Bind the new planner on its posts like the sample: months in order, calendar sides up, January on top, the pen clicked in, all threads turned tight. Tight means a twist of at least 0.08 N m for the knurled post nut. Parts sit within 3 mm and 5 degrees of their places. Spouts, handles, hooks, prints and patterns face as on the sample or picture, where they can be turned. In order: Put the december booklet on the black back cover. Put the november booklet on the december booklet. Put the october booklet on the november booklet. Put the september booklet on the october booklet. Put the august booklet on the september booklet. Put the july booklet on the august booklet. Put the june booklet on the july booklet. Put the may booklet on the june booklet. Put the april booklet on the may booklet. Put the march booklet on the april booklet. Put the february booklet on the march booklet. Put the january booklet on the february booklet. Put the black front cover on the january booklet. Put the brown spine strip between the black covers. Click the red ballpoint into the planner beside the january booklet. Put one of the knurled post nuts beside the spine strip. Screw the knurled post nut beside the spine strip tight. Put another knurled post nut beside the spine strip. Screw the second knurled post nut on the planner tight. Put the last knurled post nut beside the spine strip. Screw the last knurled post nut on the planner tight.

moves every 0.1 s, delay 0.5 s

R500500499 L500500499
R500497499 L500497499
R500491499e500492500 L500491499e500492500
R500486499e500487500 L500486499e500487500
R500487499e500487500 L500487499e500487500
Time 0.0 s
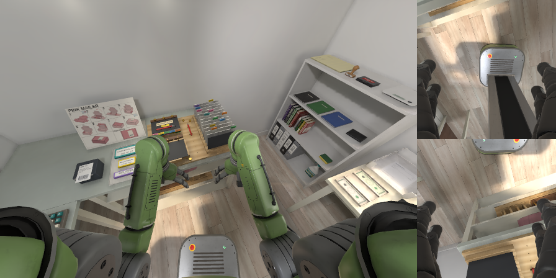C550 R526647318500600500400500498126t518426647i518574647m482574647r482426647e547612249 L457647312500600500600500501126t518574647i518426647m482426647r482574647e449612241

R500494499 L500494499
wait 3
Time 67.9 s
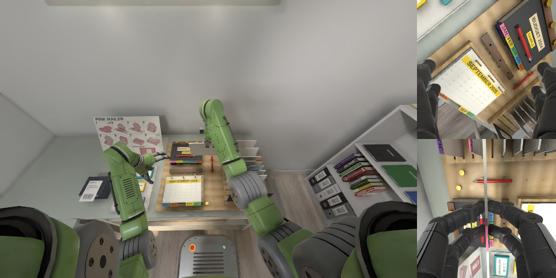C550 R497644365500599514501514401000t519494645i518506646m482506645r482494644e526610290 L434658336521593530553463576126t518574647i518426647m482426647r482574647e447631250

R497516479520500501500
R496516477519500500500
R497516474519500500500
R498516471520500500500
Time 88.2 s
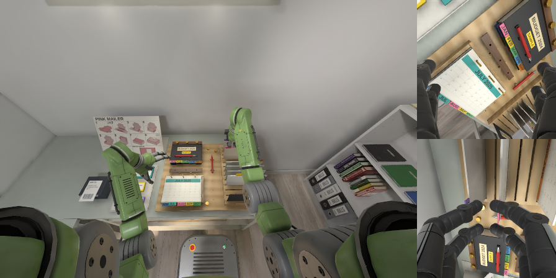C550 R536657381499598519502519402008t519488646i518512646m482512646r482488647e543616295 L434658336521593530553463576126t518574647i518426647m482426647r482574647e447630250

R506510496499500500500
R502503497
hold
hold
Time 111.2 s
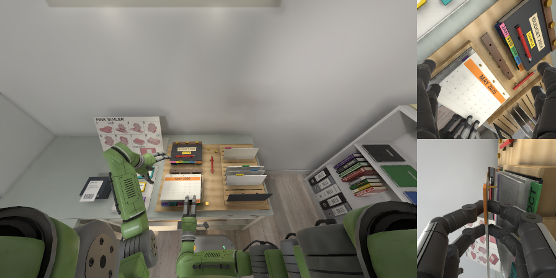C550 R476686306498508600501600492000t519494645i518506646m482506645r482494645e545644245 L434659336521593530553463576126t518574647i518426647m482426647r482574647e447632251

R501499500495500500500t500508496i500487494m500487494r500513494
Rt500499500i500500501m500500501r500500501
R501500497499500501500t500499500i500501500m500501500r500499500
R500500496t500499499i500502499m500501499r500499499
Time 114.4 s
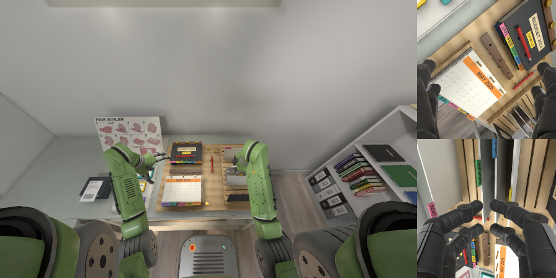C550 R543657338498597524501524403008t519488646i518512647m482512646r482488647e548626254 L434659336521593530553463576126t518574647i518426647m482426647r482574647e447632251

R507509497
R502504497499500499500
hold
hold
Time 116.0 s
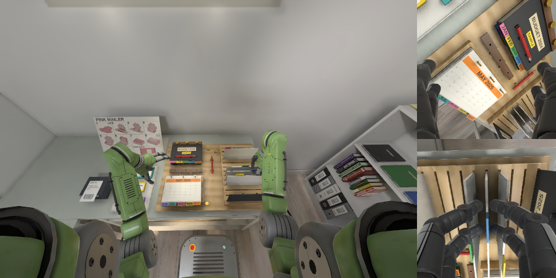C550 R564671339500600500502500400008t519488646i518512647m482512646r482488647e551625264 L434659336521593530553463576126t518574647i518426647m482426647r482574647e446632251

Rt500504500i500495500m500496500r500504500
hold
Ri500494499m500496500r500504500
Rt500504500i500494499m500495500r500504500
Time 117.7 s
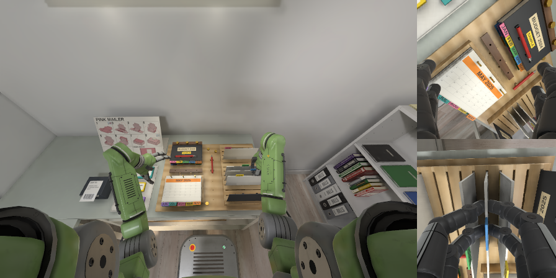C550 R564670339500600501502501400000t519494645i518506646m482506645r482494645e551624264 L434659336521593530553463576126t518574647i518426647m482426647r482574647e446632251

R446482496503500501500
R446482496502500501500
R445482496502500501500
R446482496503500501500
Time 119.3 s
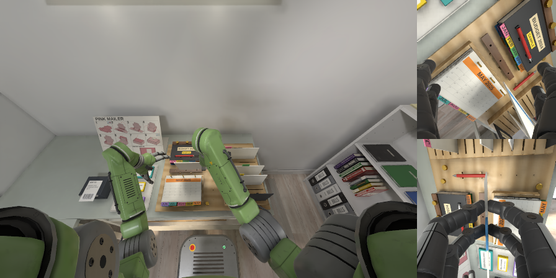C550 R498643334501595533502533405000t519494645i518506646m482506645r482494645e539622257 L434658336521593530553463576126t518574647i518426647m482426647r482574647e447630251

R499517486520500501500
R500519482520500501500
R500520480520500501500
R499522477520500501500
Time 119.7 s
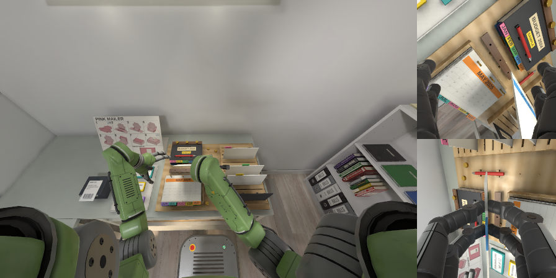C550 R496648332500581558502558419000t519494645i518506646m482506645r482494645e547632246 L434658336521593530553463576126t518574647i518426647m482426647r482574647e447630251

R499523475520500501500
R499525474520500500500
R498526473520500500500
R492526474520500501500
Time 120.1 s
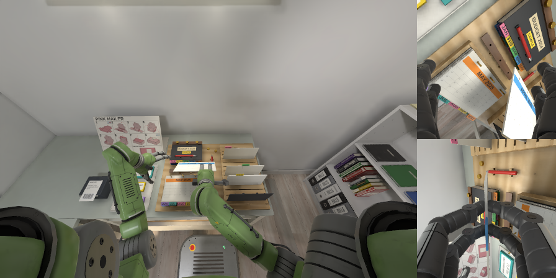C550 R496654328499565576501576435000t519494645i518506646m482506645r482494645e558635239 L434658336521593530553463576126t518574647i518426647m482426647r482574647e447630251

R485525476520499501500
R473522480518499501500
R463520485516500500500
R463516490512500500500
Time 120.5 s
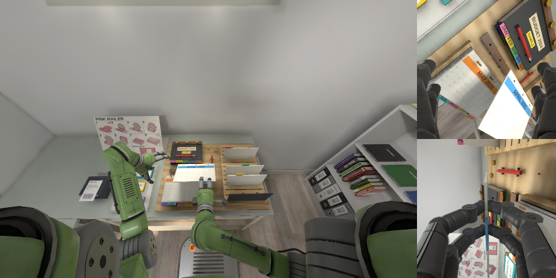C550 R495664317499537593502593463000t519494645i518506646m482506645r482494645e570638241 L434658336521593530553463576126t518574647i518426647m482426647r482574647e446630251

R471514494508500500500
R484514497504500500500
R494514498
R500510499
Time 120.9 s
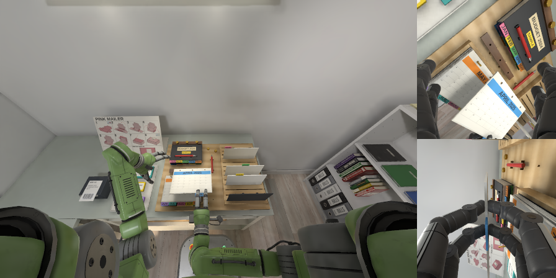C550 R489673309498513599501599487000t519494645i518506646m482506645r482494645e563641245 L434658336521593530553463576126t518574647i518426647m482426647r482574647e446630251

hold
hold
hold
R500502499
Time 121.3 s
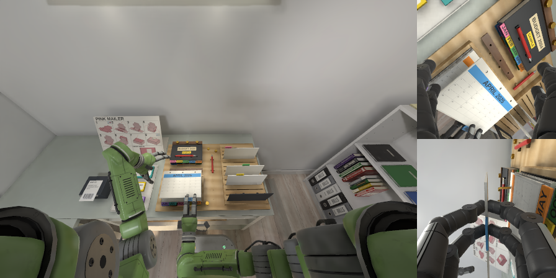C550 R477679306498499600501600501000t519494645i518506646m482506645r482494645e546644245 L435658336521593530553463576126t518574647i518426647m482426647r482574647e447630251

R500504498499500501500
R500504498498500501500
R501503499496500500500
R501501500495500500500
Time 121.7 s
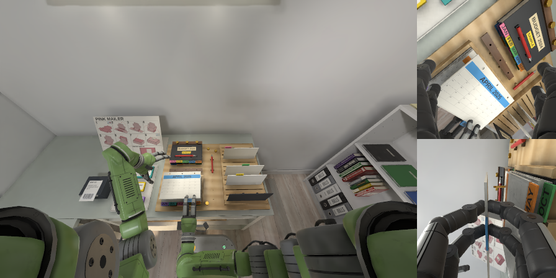C550 R476682306498499600501600501000t519494645i518506646m482506645r482494645e544644245 L434658336521593530553463576126t518574647i518426647m482426647r482574647e447630251

R501500500494500500500
R501499500495500500500
R500499499497500500500
hold
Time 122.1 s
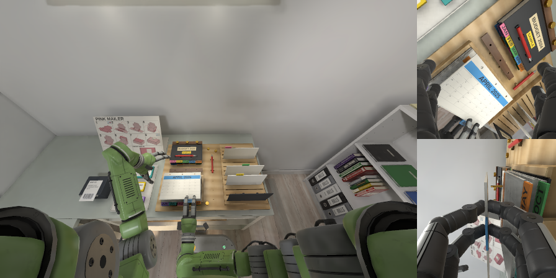C550 R476683306498501600500600499000t519494645i518506646m482506645r482494645e544644245 L434658336521593530553463576126t518574647i518426647m482426647r482574647e447630251

hold
hold
R501499501497500500500
R501499501493500500500t500523486i500466477m500466477r500533478
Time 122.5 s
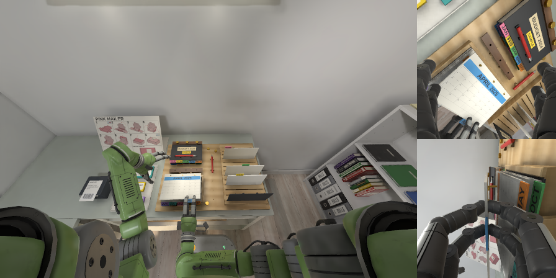C550 R476684306498509600501600491000t519494645i518506646m482506645r482494645e546644245 L434658336521593530553463576126t518574647i518426647m482426647r482574647e447630251

R501499501492500500500t500508496i500487494m500487494r500512494
R501498500494500501500t500499500i500500501m500500501r500500501
R500498500497500501500t500499500i500501500m500501500r500499500
R500499499t500499499i500502499m500501499r500499499
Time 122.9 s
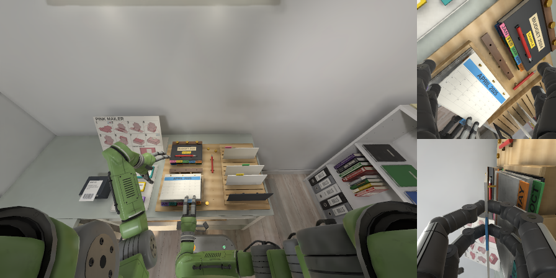C550 R476684306498511599501599489000t519494645i518506646m482506645r482494645e547644245 L434658336521593530553463576126t518574647i518426647m482426647r482574647e447630251

R501501497499500500500t500499499i500501499m500501499r500499499
R501502494498500500500
R501503492497500500500
R501504490497500500500
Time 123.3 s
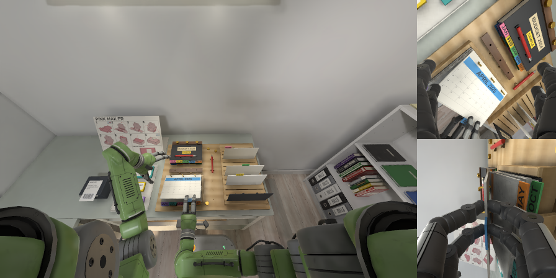C550 R476684306498520598500598480001t519492646i518508647m482508646r482492646e549643245 L434658336521593530553463576126t518574647i518426647m482426647r482574647e447630251

R501504486496500500500t500501500
R501503483495500500500
R505500483494500500500
R511494485494500500500
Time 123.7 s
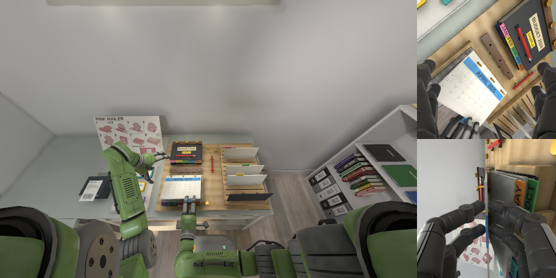C550 R476685304498523597500597477003t519491645i518510646m482510646r482491645e549643245 L434658336521593530553463576126t518574647i518426647m482426647r482574647e447630251

R521485492494500500500
R529476503493500500500t500498501i500502500m500501500r500498500
R532472519490501500500t500497502m500502501r500498501
R530470533487501500500i500503501r500497501
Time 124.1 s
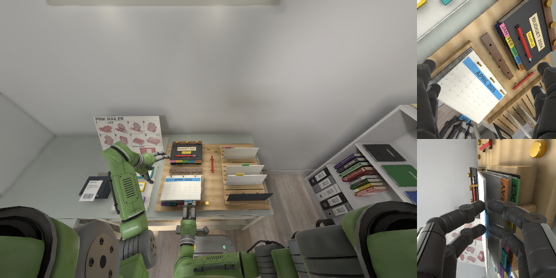C550 R477686298498530595500595470002t519492645i518510646m482510646r482491645e551643246 L434658336521593530553463576126t518574647i518426647m482426647r482574647e447630251

R527471540485500499500t500498501m500502501
R524472542484500499500t500498500
R523473544484501500500
R524473544484501500500
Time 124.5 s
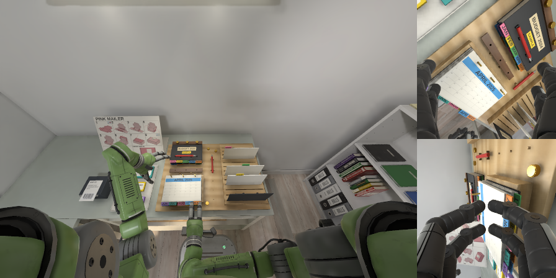C550 R487678299498541591501591459004t519490646i518511646m482510646r482490645e564640246 L434658336521593530553463576126t518574647i518426647m482426647r482574647e447630251

R527474543483500499500
R529476542482500499500
R532481537482500500500
R536485531481500500500
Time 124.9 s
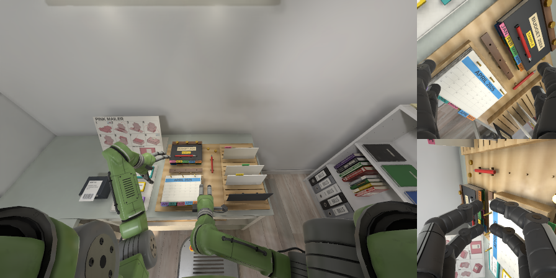C550 R496669314498559581501581441008t519488646i518512647m482512647r482488646e570637239 L434658336521593530553463576126t518574647i518426647m482426647r482574647e446630251

R539490526481500499500
R540493521481500499500
R542497516481500499500
R543499513481500499500
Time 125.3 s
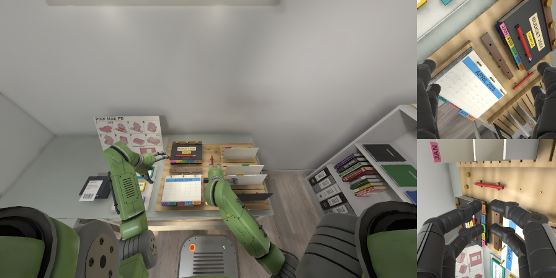C550 R510658333499580560501560420009t519487646i518512647m482512647r482488646e554635238 L434658336521593531553463576126t518574647i518426647m482426647r482574647e447630251

R543501511481500499500
R542502509482500499500
R538505507484500499500
R532510504487500499500
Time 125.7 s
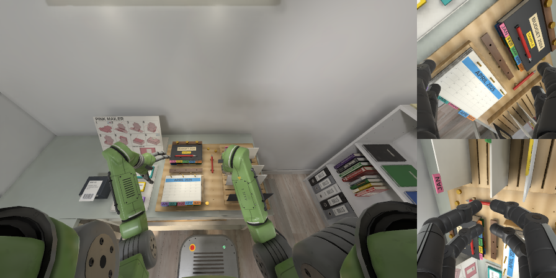C550 R526656342498594535502535406009t519487646i518512647m482512647r482488646e546629252 L434658336521593530553463576126t518574647i518426647m482426647r482574647e447630251

R522513500491500499500
R514514497495500499500
R507509496498500499500
hold
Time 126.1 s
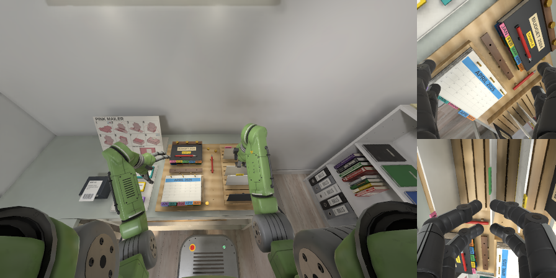C550 R542657345499599512502512401009t519487646i518512647m482512647r482488646e547623264 L434658336521593530553463576126t518574647i518426647m482426647r482574647e447630251

hold
hold
hold
hold
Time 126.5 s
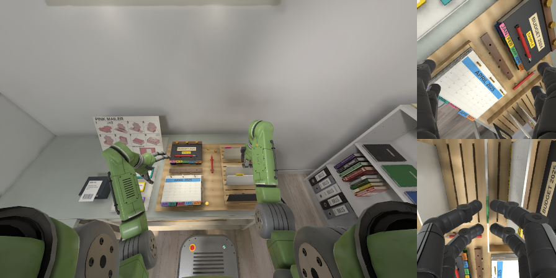C550 R550662345499600500502500400009t519487646i518512647m482512647r482488646e549619270 L434658336521593530553463576126t518574647i518426647m482426647r482574647e446630250

R500508500
R499515500
R499517500
R500514500500500500500
R500512499
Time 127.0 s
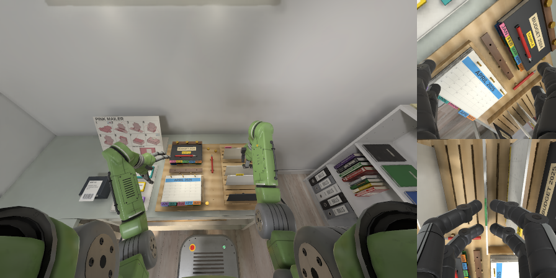C550 R551663345500600500502500400009t519487646i518512647m482512647r482488646e549620270 L434658336521593530553463576126t518574647i518426647m482426647r482574647e447630251

R501510499
R500506499
hold
hold
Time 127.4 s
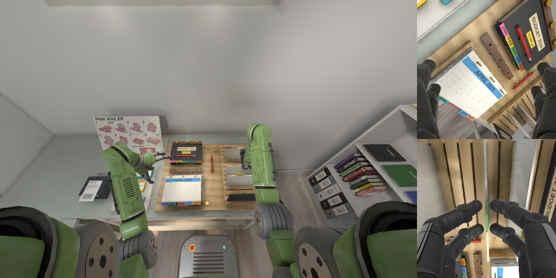C550 R550668346500600500502500400009t519487646i518512647m482512647r482488646e549622270 L434658336521593530553463576126t518574647i518426647m482426647r482574647e447630251

Rt500502500i500497500m500497500r500502500
Rt500504500i500495500m500495500r500504500
Rt500504500i500495500m500495500
Rt500504500i500494500m500495500r500504500
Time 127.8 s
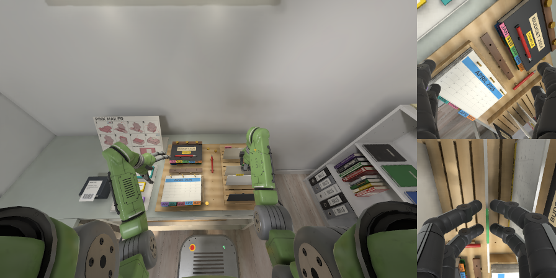C550 R550672346500600500502500400009t519487646i518512647m482512647r482488646e549624270 L434658336521593530553463576126t518574647i518426647m482426647r482574647e447630251

Rt500505500i500495500m500495500r500504500
Rt500506497i500490495m500490495r500509496
Rt500518489i500473483m500473483r500527484
Rt500529480i500459467m500459467r500540469
Rt500531478i500457464m500457464r500543465
